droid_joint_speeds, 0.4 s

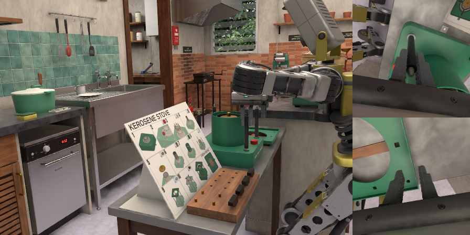R joints 117 82 -121 122 -89 84 40, 342 -349 868, 0 0 -100, -1 -100 0, 26. L joints 103 53 -89 132 103 -93 -4, 312 168 940, 0 0 -100, 99 12 0, 15. Torso joints 335. Base. Camera 35 1324 1207, 44 -87 -20, -90 -44 -4

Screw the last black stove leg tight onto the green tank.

[0.00, 0.00, 0.00, 0.00, 0.00, 0.00, 0.00, 0.76, -0.09, 0.00, 0.10, -0.01, -0.01, -0.05, -2.04, 1.00, -0.002, 0.000, 0.000, 0.000]
